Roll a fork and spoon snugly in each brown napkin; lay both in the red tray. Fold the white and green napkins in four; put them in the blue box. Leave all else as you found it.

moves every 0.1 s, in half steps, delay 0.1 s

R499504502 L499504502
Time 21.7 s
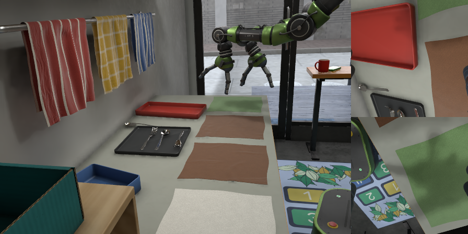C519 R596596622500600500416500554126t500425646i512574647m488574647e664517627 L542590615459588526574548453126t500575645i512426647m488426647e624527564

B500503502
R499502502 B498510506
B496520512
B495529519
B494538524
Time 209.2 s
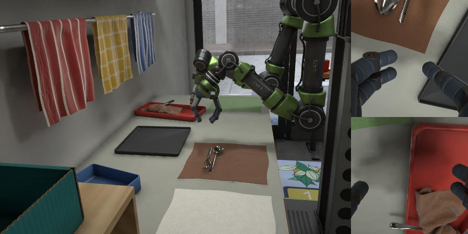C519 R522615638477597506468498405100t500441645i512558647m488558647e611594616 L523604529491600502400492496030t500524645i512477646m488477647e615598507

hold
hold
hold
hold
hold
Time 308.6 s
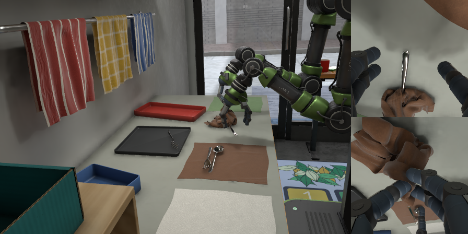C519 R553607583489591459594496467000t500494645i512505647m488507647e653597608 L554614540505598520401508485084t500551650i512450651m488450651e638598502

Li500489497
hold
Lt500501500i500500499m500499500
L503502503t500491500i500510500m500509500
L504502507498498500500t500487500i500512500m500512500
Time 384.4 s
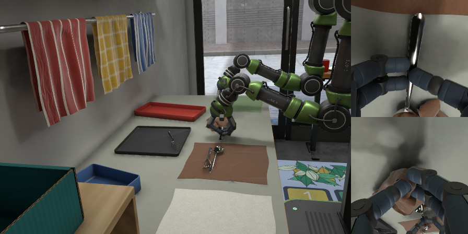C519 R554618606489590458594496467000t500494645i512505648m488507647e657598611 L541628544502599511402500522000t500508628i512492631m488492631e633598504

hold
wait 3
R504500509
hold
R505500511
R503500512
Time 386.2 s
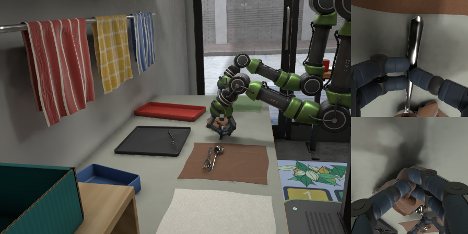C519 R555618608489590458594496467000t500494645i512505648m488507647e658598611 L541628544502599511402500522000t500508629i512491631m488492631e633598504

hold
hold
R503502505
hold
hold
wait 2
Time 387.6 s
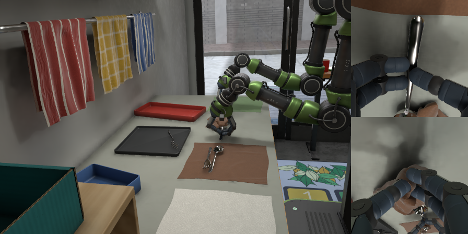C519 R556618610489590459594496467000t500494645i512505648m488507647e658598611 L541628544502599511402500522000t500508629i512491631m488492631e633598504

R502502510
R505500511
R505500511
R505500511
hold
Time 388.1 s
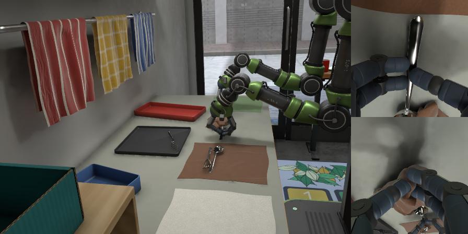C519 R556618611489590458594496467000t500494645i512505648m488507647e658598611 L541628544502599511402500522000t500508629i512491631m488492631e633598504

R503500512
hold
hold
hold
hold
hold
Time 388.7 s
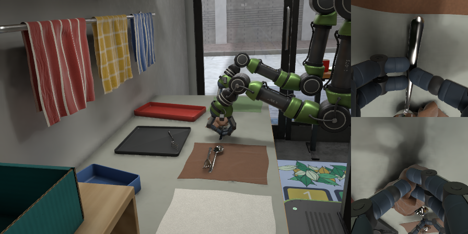C519 R556618612489590458594496467000t500494645i512505648m488507647e658598611 L541628544502599511402500522000t500508629i512491631m488492631e633598504

R504500507
R504500509
R505500511
R503502512
R503502512
R503500512
R503500512
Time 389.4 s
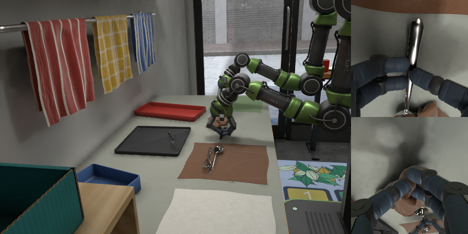C519 R556618612489590458594496467000t500494645i512505648m488507647e658598611 L541628544502599511402500522000t500509629i512491631m488492631e633598504

R505500511
R505500511
R504500509
R502500510
R502500510
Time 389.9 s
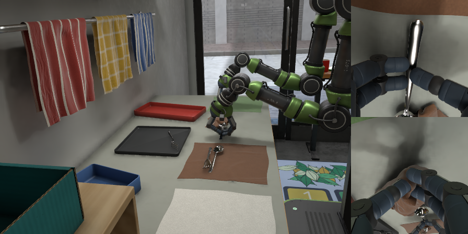C519 R557618614489590458594496467000t500494645i512505648m488507647e658598611 L541628544502599511402500522000t500509629i512491631m488492631e633598504

R502500510
R504500509
R504500509
hold
hold
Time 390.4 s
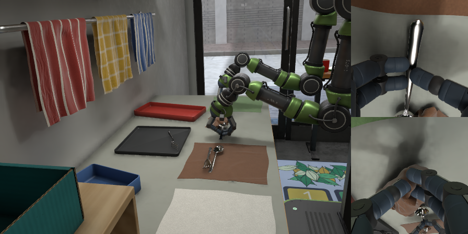C519 R557618614489590458594496467000t500494645i512505648m488507647e658598611 L541628544502599511402500522000t500509629i512491631m488492631e633598504

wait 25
L501500498
R502500508
R502500510 L501500496
L501500496
R502500510 L501500496
R502498510 L503500495
R502498510 L503500493
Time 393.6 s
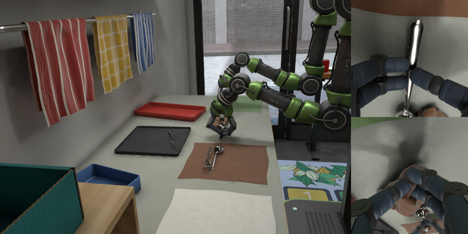C519 R557618615489590458594496467000t500494645i512505648m488507647e658598611 L541628543502599511402500522000t500509629i512491631m488492631e633598504

R503498512
L501500494
R502498510 L501500496
L501500494
R502500510
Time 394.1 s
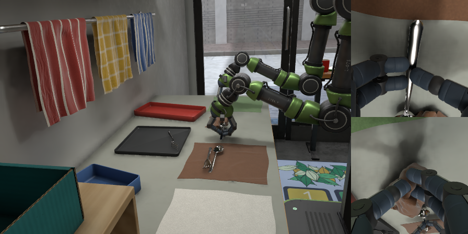C519 R557617616489590458594496467000t500494645i512505648m488507647e657598612 L541628542502599511402500522000t500509629i512491631m488492631e634598504

R502500510 L501500494
hold
R504498507 L501498498
hold
hold
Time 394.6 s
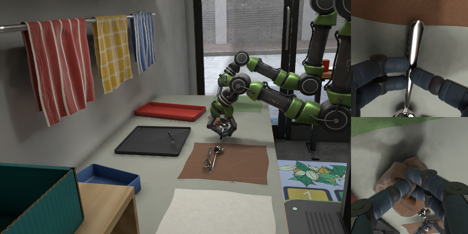C519 R557617617489590459594496467000t500494645i512505648m488507647e657598612 L541628541502599511402500522000t500509629i512491631m488492631e634598504

L502500501
L502500501
hold
L502500501
hold
R503502503
L502500500
R501500506
R501500506 L501500498
R501500506
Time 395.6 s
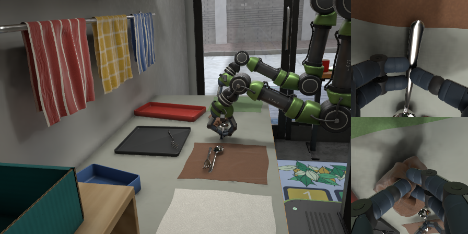C519 R557617618489590459594496467000t500494645i512505648m488507647e657598612 L541627541502599510402500522001t500509629i512491631m488492631e634598504

R503500505 L503498497
R503500505
R504500507 L503498497
hold
R503500505 L501500498
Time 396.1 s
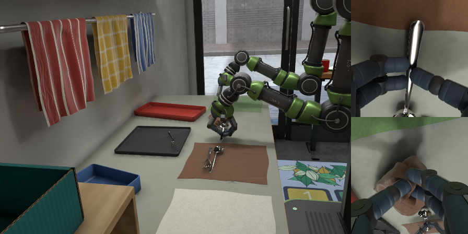C519 R557616619489590459594496467000t500494645i512505648m488507647e657598612 L541627540502599510402500522001t500509629i512491631m488492631e634598503

R503500505
R503500505 L501500498
R503500505
R503500505 L503498497
R503500505
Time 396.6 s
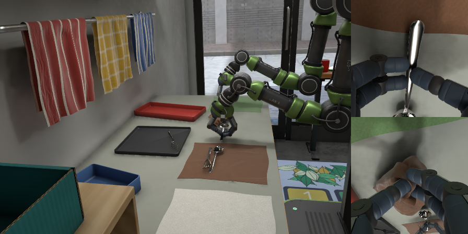C519 R557616619489590459594496467000t500494645i512505648m488507647e656598612 L541627539502599511402500522001t500509629i512491631m488492631e635598503

R504500507 L503500497
hold
L502500500
hold
hold
hold
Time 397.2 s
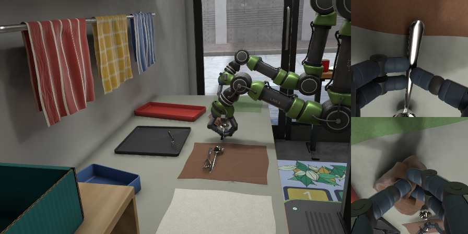C519 R558616620489590459594496467000t500494645i512505648m488507647e656598612 L541627538502599511402500522001t500509629i512491631m488492631e635598503

R499490496502502501500 L498490500500498500500
R497478488505504503500 L492482500500494500500
R498470484505504503500 L487474499500492500500
R498466482507504503500 L485470499500492500500
R498466482507504503500 L485470499500492500500
R497464480507504504500 L485470499500492500500
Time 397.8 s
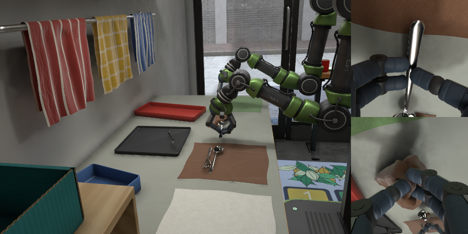C519 R557612618487591462593498465000t500494645i512505648m488507647e656598612 L539623538502599511402500518001t500509629i512491631m488492631e632598504

R498466482505504503500 L485470499500492500500
R498466482505504503500 L485468499500492500500
R496466482507504503500 L485470499500492500500
R495464481507504504500 L483470498500492500500
R495462481507504504500 L470478497500492500500
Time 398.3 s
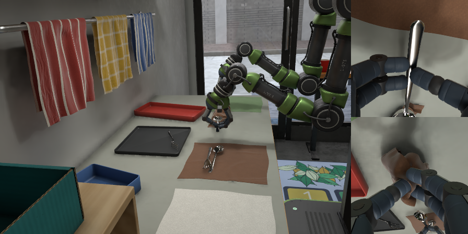C519 R556604613484593467592502462000t500494645i512505648m488507647e654597612 L536617537501599511401500513001t500509629i512491631m488492631e627597506

R495460481508504506500 L456486496500492500500
R494460483510504508500 L444490497498492500500
R492460481510504508500 L438494498498492500500
R492460481510504508500 L436494499500492500500
R492458481510504508500 L438494498500492500500
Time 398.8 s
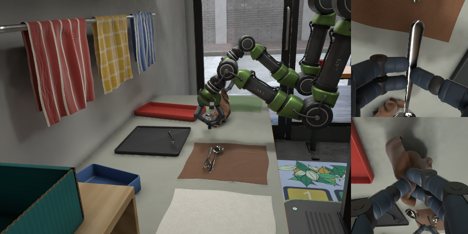C519 R554596609479594473591509459000t500494645i512505648m488507647e651597611 L526613536501599510400500507001t500509629i512491631m488492631e618596509

R492458481510504508500 L438492498500492502500
R492458481510506508500 L438492498500492502500
R492458483511506510500 L438492498500492502500
R492458481511504510500 L437494496500492500500
R493460481510504508500 L437494496500492500500
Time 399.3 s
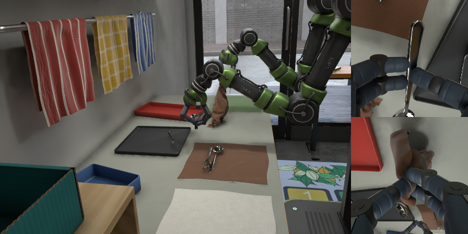C519 R552587605473594482589517457000t500494645i512505648m488507647e647596609 L513612536500599511400500501001t500509629i512491631m488492631e607592511

R492460481510504508500 L437494496500492500500
R492458481510504508500 L438492498500492502500
R492458483508504508500 L438494498499492502500
R492456485508504508500 L439498502
R491456488509504510500 L443506503500496500500
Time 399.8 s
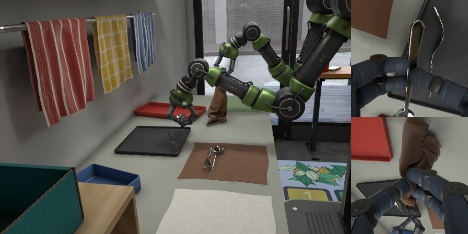C519 R549578601467594490586526456000t500494645i512505648m488507647e641595607 L499611535500599511400500495001t500509629i512491631m488492631e596587513

R489454488509504510500 L444510505
R487454489507504511500 L446510507500496502500
R487454489507504511500 L444510507
R488454491507504511500 L447512509
R489454490509504510500 L446512507500498502500
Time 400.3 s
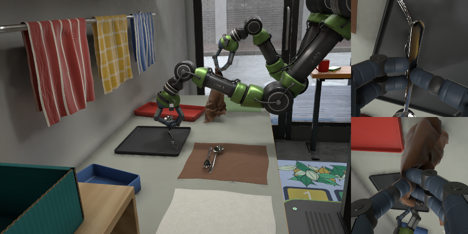C519 R546568598460592496583534455000t500494645i512505648m488507647e635593604 L487612535500599511400500493001t500509629i512491631m488492631e586581515

R489454490509504510500 L447510509
R489454490507504511500 L446510507500498500500
R489454490507504511500 L448512508500498500500
R490458492509502510500 L462518505
R494462493509502510500 L480526503500498502500
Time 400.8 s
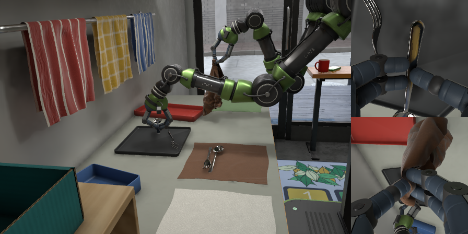C519 R544559596454589502579542455000t500494645i512505648m488507647e628590600 L476615537500599511400500492001t500509629i512491631m488492631e577573516

R497464495510500508500 L492530502
R499464496510500508500 L498532500
R497464497510500508500 L498532500
R497464497509500510500 L498534500
R497464495509500510500 L499534502
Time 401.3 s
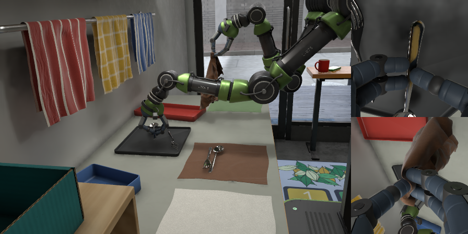C519 R542550594448585509575550458000t500494645i512505648m488507647e624588597 L472621537499599511400500491001t500509629i512491631m488492631e575572517

R499466494508502508500 L500532502
R499468496508502506500 L500526502
R500472498504500507500 L502520501
R501476498504500507500 L502516501
R502476500502500508500 L502514501
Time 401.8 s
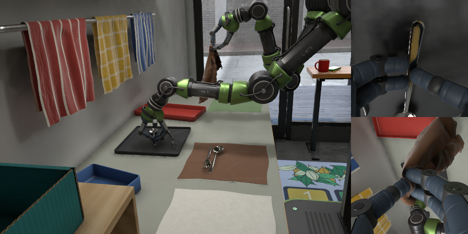C519 R541543593443581514572557461000t500494645i512505648m488507647e621586594 L471627537499599511400500491001t500509629i512491631m488492631e575571516

R501476498501500506500 L502514501
R501478498501500506500 L502514501
R502486500
hold
hold
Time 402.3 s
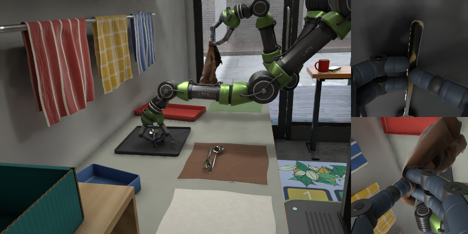C519 R540538592440579515570561461000t500494645i512505648m488507647e619584592 L471630537499599511400500491001t500509629i512491631m488492631e575571516

hold
hold
hold
hold
Lt500496498
Lt500500499i500501498m500500499
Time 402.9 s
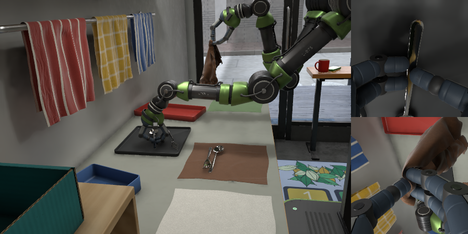C519 R541537592440578515569561461000t500494645i512505648m488507647e619584592 L471630537499599511400500491001t500509629i512491631m488492631e575571516

Lt500506500i500495499m500494500
Lt500510500i500491499m500491500
Lt500510501i500491500m500491500
Lt500508501m500494500
Lt500503500
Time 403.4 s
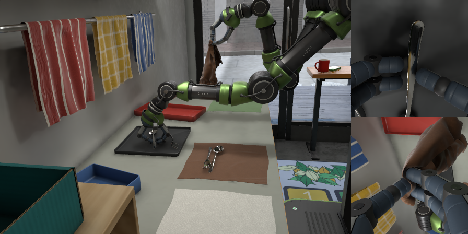C519 R540537592440578515569561461000t500494645i512505648m488507647e619584592 L471630537499599511400500491015t500517629i512484630m488485630e575571516

hold
Lt500499500
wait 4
L502500501
hold
hold
L502498501
L504484501
L506470501
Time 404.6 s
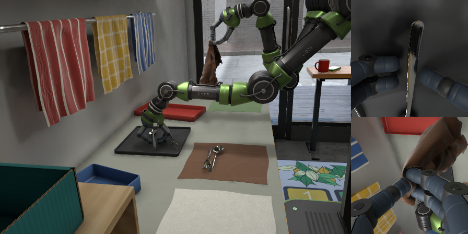C519 R540537592440578515569561461000t500494645i512505648m488507647e619584592 L471630537499599511400500491020t500519629i512482630m488482630e575571516

L506458501
L506454501
L506452501
L506452501
L506452501
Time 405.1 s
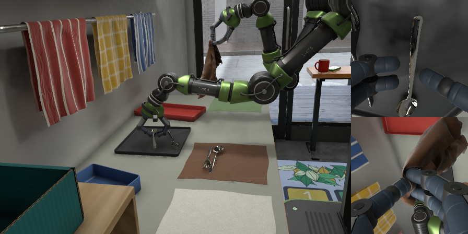C519 R540537592440578515569561461000t500494645i512505648m488507647e619584592 L471622537499599511400500490020t500519629i512482630m488482630e575572516

L510452500
L532454495506500501500
L555456489515500501500
L572458485519500502500
L580458483521500501500
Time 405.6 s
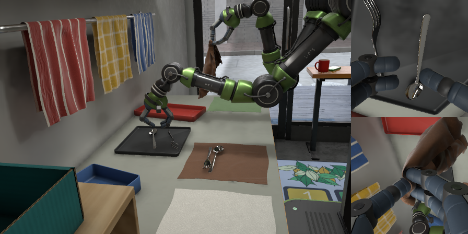C519 R540537592440578515569561461000t500494645i512505648m488507647e619584592 L477612535498599516400500490020t500519629i512482630m488482630e578575515

L583460485523500501500
L583460485523498501500
L583460485523498501500
L583460485523500501500
L583460485523500501500
